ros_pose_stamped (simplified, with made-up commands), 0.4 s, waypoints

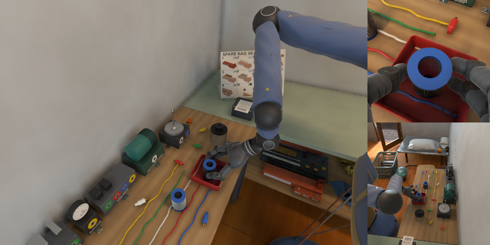R 614 77 59, 63 34 -70, 47 -88 0, 54, tips 0 -39 176, 15 37 178, -15 38 178. Camera 399 528 725, 46 -61 -64, -82 -57 -5
pose: {position: {x: 0.6137, y: 0.0772, z: 0.0592}, orientation: {x: -0.893, y: -0.225, z: -0.378, w: 0.094}}
gripper: {position: 0.0537}
thumb: {thumb_x: 0.0000, thumb_y: -0.0386, thumb_z: 0.1764}
index: {index_x: 0.0152, index_y: 0.0370, index_z: 0.1777}
middle: {middle_x: -0.0152, middle_y: 0.0382, middle_z: 0.1780}

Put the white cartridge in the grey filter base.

pose: {position: {x: 0.6131, y: 0.0763, z: 0.0702}, orientation: {x: -0.893, y: -0.224, z: -0.378, w: 0.095}}
gripper: {position: 0.0706}
thumb: {thumb_x: 0.0000, thumb_y: -0.0476, thumb_z: 0.1764}
index: {index_x: 0.0152, index_y: 0.0459, index_z: 0.1777}
middle: {middle_x: -0.0152, middle_y: 0.0459, middle_z: 0.1780}
